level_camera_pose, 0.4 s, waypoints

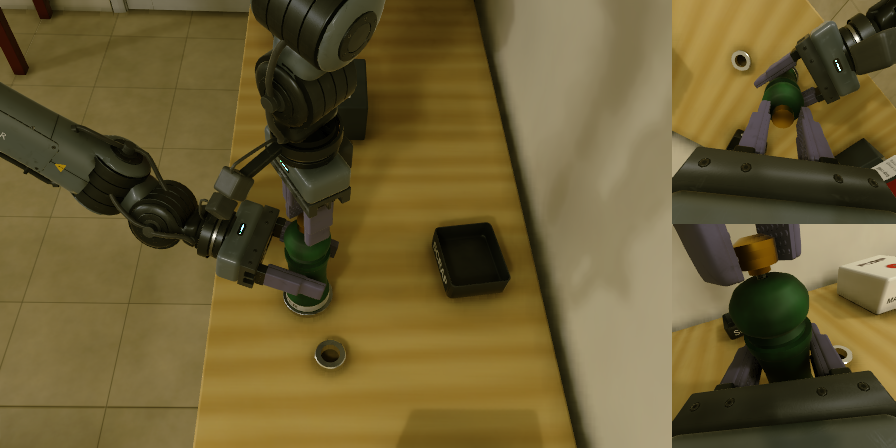R 4 654 403, 95 17 -25, -25 0 -97, 54. L -13 561 410, 0 100 0, -51 0 86, 34. Base. Camera 1589, 3 81 58, 100 -4 0
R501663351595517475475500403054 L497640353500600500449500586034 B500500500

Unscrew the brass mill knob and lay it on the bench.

R501664351595517475475500403044 L497640352500600500531500595034
